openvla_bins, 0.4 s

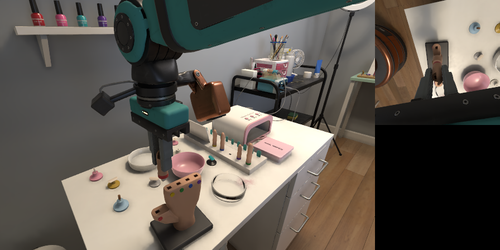R -50 69 376, 1 90 43, -68 -30 66, 18. Camera 435, -1 -91 -42

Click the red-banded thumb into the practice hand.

121 159 131 129 150 137 0
